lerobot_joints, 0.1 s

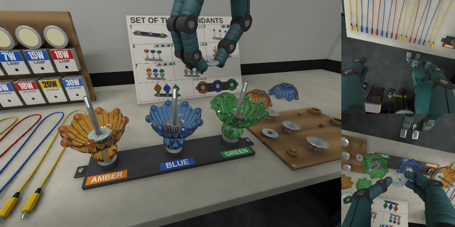R joints 101 65 -75 121 101 -87 -21, 379 -145 201, -1 -1 -100, -16 99 -1, 25, tips 0 -21 145, 12 21 147, -12 22 147. L joints 10 125 10 117 -55 82 -55, 335 372 292, 0 0 -100, 7 -100 0, 126, tips 0 75 145, 12 -74 147, -12 -74 147. Torso joints 471. Base. Head -18 32. Camera 193 -27 243, 80 -26 -53, -31 -95 0
{"right_j1.pos": 100.6, "right_j2.pos": 64.5, "right_j3.pos": -75.2, "right_j4.pos": 121.1, "right_j5.pos": 101.4, "right_j6.pos": -86.6, "right_j7.pos": -20.9, "right_grip.pos": 20, "right_thumb_x.pos": 0.0, "right_thumb_y.pos": -20.5, "right_thumb_z.pos": 145.0, "right_index_x.pos": 11.5, "right_index_y.pos": 21.0, "right_index_z.pos": 146.5, "right_middle_x.pos": -11.5, "right_middle_y.pos": 22.4, "right_middle_z.pos": 146.6, "left_j1.pos": 10.1, "left_j2.pos": 125.3, "left_j3.pos": 10.4, "left_j4.pos": 116.5, "left_j5.pos": -55.1, "left_j6.pos": 81.5, "left_j7.pos": -55.4, "left_grip.pos": 100, "left_thumb_x.pos": 0.0, "left_thumb_y.pos": 75.1, "left_thumb_z.pos": 145.4, "left_index_x.pos": 11.5, "left_index_y.pos": -74.1, "left_index_z.pos": 146.5, "left_middle_x.pos": -11.5, "left_middle_y.pos": -74.1, "left_middle_z.pos": 146.5, "t1.pos": 470.7, "forward.pos": 0.0, "left.pos": 0.0, "turn_left.pos": 0.0, "pan.pos": -17.9, "tilt.pos": 32.3}

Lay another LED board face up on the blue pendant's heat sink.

{"right_j1.pos": 102.1, "right_j2.pos": 57.6, "right_j3.pos": -76.5, "right_j4.pos": 116.3, "right_j5.pos": 100.6, "right_j6.pos": -85.6, "right_j7.pos": -9.3, "right_grip.pos": 8, "right_thumb_x.pos": 0.0, "right_thumb_y.pos": -12.0, "right_thumb_z.pos": 142.0, "right_index_x.pos": 11.5, "right_index_y.pos": 14.3, "right_index_z.pos": 144.1, "right_middle_x.pos": -11.5, "right_middle_y.pos": 15.5, "right_middle_z.pos": 144.2, "left_j1.pos": 10.0, "left_j2.pos": 125.4, "left_j3.pos": 10.4, "left_j4.pos": 116.5, "left_j5.pos": -55.0, "left_j6.pos": 81.4, "left_j7.pos": -55.4, "left_grip.pos": 100, "left_thumb_x.pos": 0.0, "left_thumb_y.pos": 75.1, "left_thumb_z.pos": 145.4, "left_index_x.pos": 11.5, "left_index_y.pos": -74.1, "left_index_z.pos": 146.5, "left_middle_x.pos": -11.5, "left_middle_y.pos": -74.1, "left_middle_z.pos": 146.5, "t1.pos": 470.7, "forward.pos": 0.0, "left.pos": 0.1, "turn_left.pos": 0.0, "pan.pos": -17.8, "tilt.pos": 32.3}
